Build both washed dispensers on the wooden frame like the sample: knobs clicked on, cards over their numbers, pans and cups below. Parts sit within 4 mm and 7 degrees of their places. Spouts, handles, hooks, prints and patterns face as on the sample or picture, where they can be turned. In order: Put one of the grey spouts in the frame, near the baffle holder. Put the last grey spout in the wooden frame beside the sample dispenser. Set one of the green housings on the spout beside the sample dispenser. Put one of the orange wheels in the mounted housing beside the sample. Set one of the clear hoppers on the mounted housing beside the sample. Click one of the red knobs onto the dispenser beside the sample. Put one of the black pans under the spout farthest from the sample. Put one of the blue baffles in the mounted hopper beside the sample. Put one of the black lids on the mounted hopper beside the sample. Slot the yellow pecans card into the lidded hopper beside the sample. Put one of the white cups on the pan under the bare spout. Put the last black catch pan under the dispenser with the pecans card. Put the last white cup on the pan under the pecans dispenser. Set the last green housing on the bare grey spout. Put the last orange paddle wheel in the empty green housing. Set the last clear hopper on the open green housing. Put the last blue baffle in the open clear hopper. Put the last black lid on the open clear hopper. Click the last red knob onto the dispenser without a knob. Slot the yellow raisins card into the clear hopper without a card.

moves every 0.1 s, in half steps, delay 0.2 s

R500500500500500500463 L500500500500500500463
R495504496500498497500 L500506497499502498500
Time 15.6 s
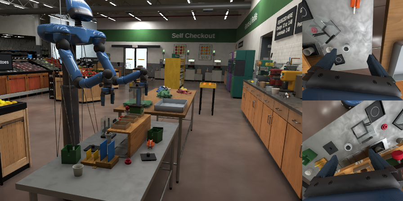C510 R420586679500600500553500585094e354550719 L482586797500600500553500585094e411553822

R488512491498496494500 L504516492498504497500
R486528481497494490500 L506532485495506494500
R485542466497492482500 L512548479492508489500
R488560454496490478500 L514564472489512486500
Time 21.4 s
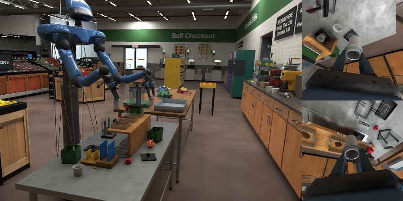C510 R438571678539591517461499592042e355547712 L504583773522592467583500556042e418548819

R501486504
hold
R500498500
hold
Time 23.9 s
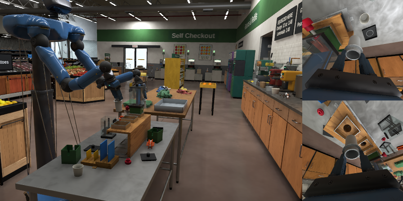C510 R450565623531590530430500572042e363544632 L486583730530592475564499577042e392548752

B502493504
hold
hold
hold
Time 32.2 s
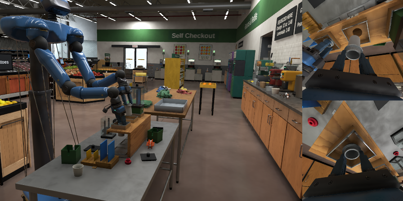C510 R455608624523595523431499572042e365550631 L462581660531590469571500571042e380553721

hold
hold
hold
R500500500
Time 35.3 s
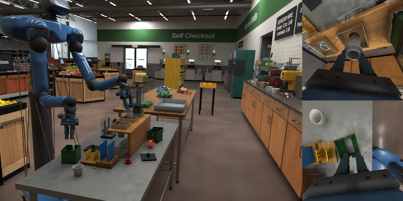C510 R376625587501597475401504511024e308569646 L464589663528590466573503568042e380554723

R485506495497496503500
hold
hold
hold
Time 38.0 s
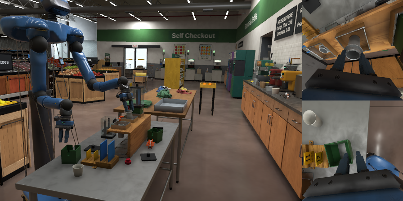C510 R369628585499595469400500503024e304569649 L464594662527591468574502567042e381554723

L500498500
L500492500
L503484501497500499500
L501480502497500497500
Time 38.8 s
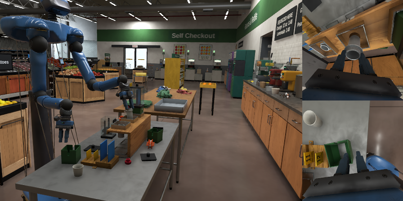C510 R369628585499595469400500503024e304569649 L464590663528590466574503567042e380554723

hold
hold
hold
hold
L500502500
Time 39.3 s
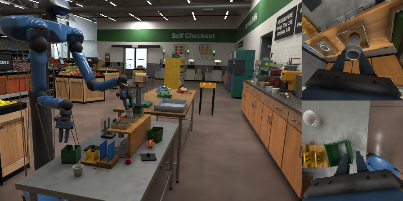C510 R369628585499595469400500503024e304569649 L464590663528590466574503567042e380554723

L498506501500498500500
L498510501
L498510501
L496510501
L494508502
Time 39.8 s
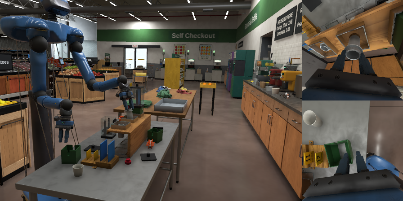C510 R369628585499595469400500503024e304569649 L464591663528590466573503568042e380555723

L493506505
L497504503503500501500
L502506499504500505500
L503508497505500507500
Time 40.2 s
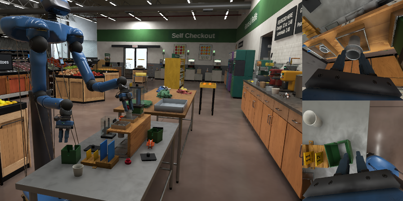C510 R369628585499595469400500503024e304569649 L463593663528590466573503568042e379555724

L503510497506500506500
L501506497506500504500
hold
hold
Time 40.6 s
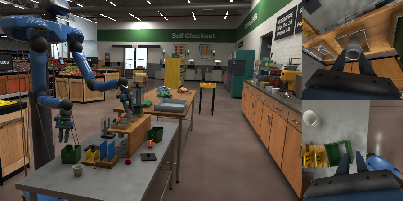C510 R369628585499595469400500503024e304569649 L463595663525592469573503568042e381553722

hold
hold
L502504499504500505500
L503512497505500507500
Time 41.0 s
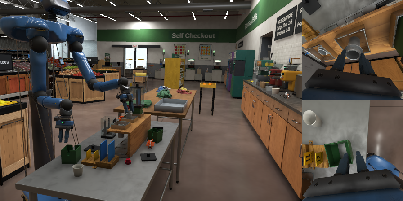C510 R369628585499595469400500503024e304569649 L463596663525592470573502568042e382553722

L504520494507500508500
L506524494507500508500
L503532497
L500540500
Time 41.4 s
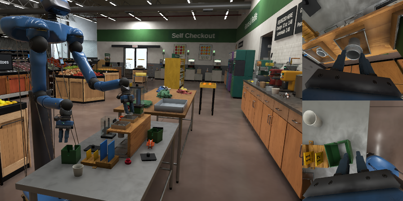C510 R369628585499595469400500503024e304569649 L464598662521594473573503568042e384551720

L498540501
L500534500
L500524500
L500516500502500499510
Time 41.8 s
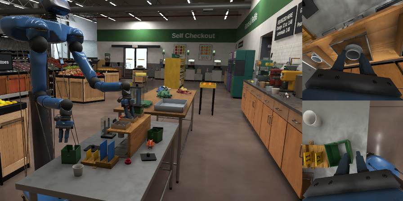C510 R369628585499595469400500503024e304569649 L465606661519595475573504568042e386549719

L500508500
hold
hold
hold
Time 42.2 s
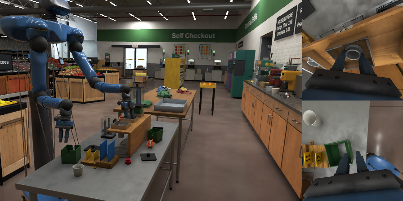C510 R369628585499595469400500503024e304569649 L465611661519595475573503568048e386549718

hold
R506508498500498500500
R513516495
R514524493500498500500
R514530491499496498500
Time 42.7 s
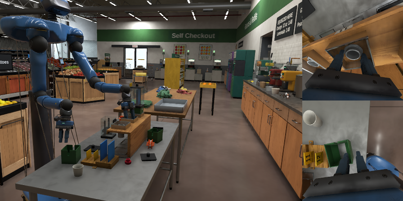C510 R370630585499595469400500502024e306569648 L465611661519595475573503568052e386549718

R507534489
R500534489
R499528492
R500518494
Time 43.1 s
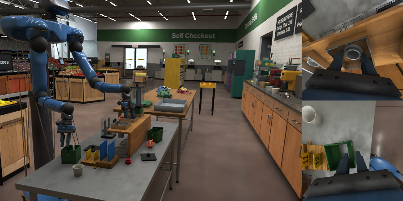C510 R372636583500595469400500500024e307569647 L465611661519595475573503568052e386549718

R499508496
hold
hold
R501500502500500500476
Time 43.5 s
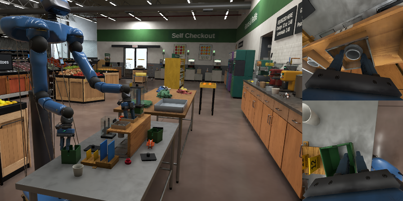C510 R372640581500595469400501500024e309569646 L465611661519595475573503568052e386549718

hold
hold
hold
hold
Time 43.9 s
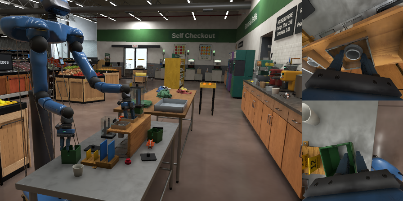C510 R372640581500595469400501500024e309569646 L465611661519595475573503568052e386549718

hold
hold
hold
R500484500500500500500 L497484503
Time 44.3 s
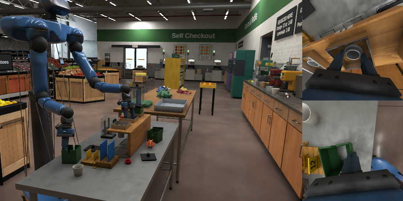C510 R372640581500595469400500500004e309569646 L465611661519595475573503568052e386549718

R501468502 L493468509500500500495
R506448506500496500500 L488450515
R514434516500490500500 L481442519
R528424530499484498500 L466446523499498503500
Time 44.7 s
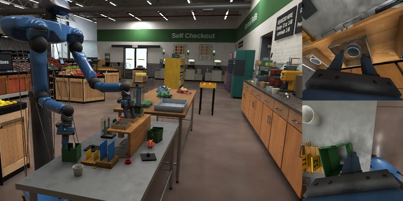C510 R372636582500595470400500500004e308569646 L464606662519595475573503568052e385550719

R539420543499476498500 L447464530502496506500
R544420552502470499500 L430482542505494507500
R546422558502468499500 L418496557505492507500
R549424559501466497500 L417510572505492509500
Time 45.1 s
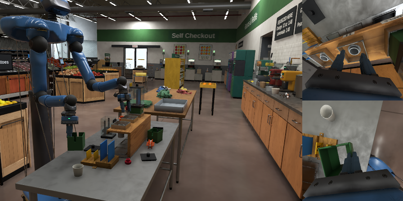C510 R379619589504595470401500485004e307569647 L455596668518596476572504570047e380555723

R550428563501466497500 L426516584505492509500
R553430564501464497500 L437520591506492506500
R556432563501464496500 L445524596506492506500
R563434558501464496500 L453526600506492506500
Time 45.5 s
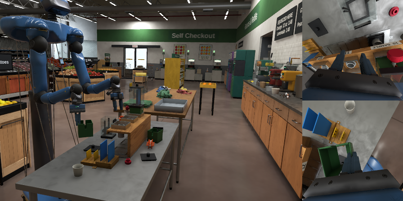C510 R389604602512595473408500460004e309569645 L438598684514597481567505574047e366563733

R569436556499464496500 L460526601508492506500
R576442553498466494500 L464526602508494506500
R582450551498468494500 L467526603506494506500
R587460547499470496500 L471528604506494506500
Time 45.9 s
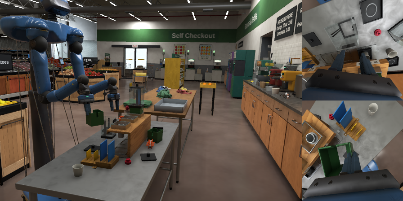C510 R403590615521595477422502437004e318569643 L428603706511598487562504578047e353568743

R591466546499470496500 L474530605508494504500
R593474547499472498500 L479530603508494504500
R594482549499472498500 L486532603506492504500
R594490549499472498500 L495536604506494504500
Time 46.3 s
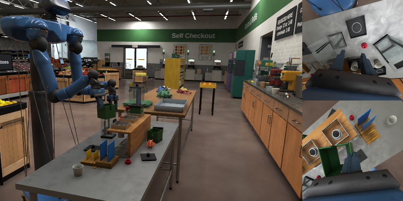C510 R425581627529594481441502419004e339564643 L422610732508599492558502581047e340569749

R593498552500474500500 L501538604506494504500
R588504556501474502500 L509536603506494504500
R582508558499474503500 L515536603504494505500
R570512554499478503500 L520534603503494503500
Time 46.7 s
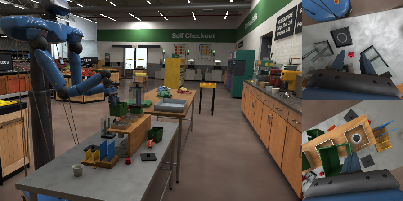C510 R443581637531594486456501410004e351560644 L421617751505600495554502584047e339569749

R555514548501482502500 L524532604505494502500
R539512537503486501500 L524530604505496502500
R523508524503490501500 L522526605503496501500
R510502511 L521524605503496501500
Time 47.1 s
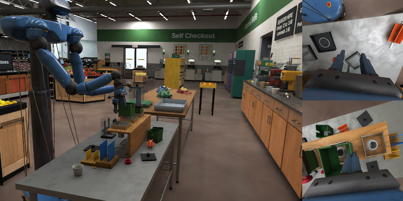C510 R458584648530595490471499404004e363552648 L426625774502600497551502586047e346569751

R503498503 L519522606503496503500
L515520607
L510520607504496501500
L505522598
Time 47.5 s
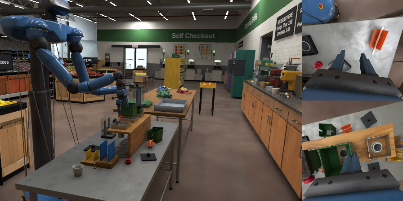C510 R460585650530595492474500403004e366550649 L429630797500600498548502587047e358566759

L503522586503498501500
L501522561
L499520534
L498512513
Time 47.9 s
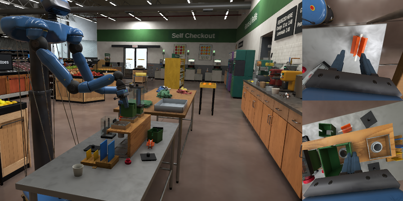C510 R460585650530595492474500403004e366550649 L430635817499600499547501588047e367562770

hold
hold
hold
hold
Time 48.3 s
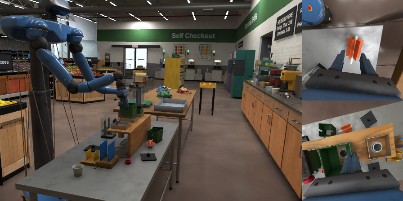C510 R460585650530595492474500403004e366550649 L430638820499600499547501588047e369560773

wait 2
L500514500500498500500
L501528502
L499540503
L499544503
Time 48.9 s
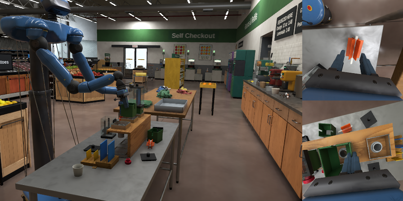C510 R460585650530595492474500403004e366550649 L430639820499600500546501589047e369560773

L500538500
L500526500
L500512500
hold
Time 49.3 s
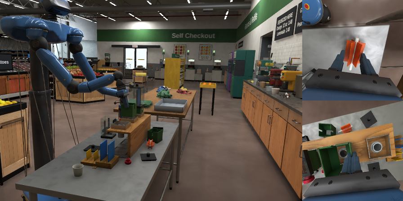C510 R460585650530595492474500403004e366550649 L430648820499600499546501589047e372558775

L497498499
L497498499502500499460
L498500501500500500460
L500500500500500500460
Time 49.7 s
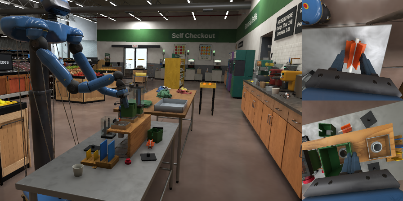C510 R460585650530595492474500403004e366550649 L430649820499600500546501589047e373558776

hold
L500498500500500500462
hold
hold
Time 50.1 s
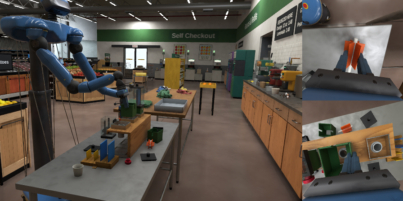C510 R460585650530595492474500403004e366550649 L430650820499600500546500589030e373558776

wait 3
R501500502
R501502504502500499500
R502504506504498499500
R504506505
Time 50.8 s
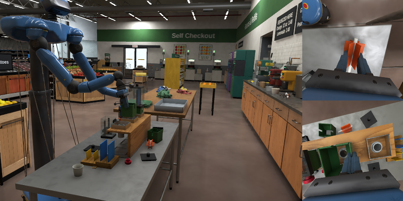C510 R460585651530595492474500403004e366550649 L430649820499600500546500589030e373558776

R504508505503498497500
R502508506
R499508503
R501508502
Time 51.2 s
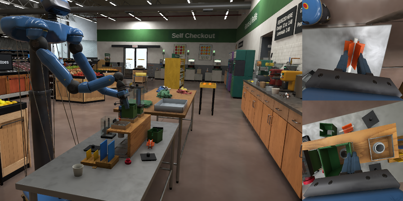C510 R461587652531595494476502403004e366550649 L430649820499600500546500589030e373558776

R500508500
R498508501
R498508501
R500508500
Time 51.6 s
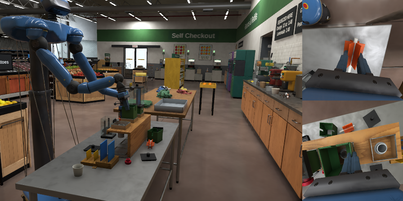C510 R462589652531595494476502403004e365550649 L430649820499600500546500589030e373558776

R500508500
hold
hold
hold
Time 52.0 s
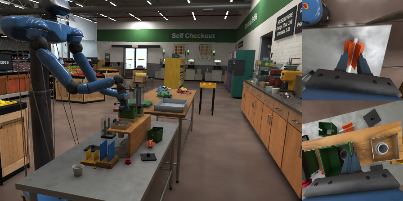C510 R462592652531595494476502403004e365551649 L430649820499600500546500589030e373558776

hold
hold
R498496501
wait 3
R498506501
R498514501
R498516501
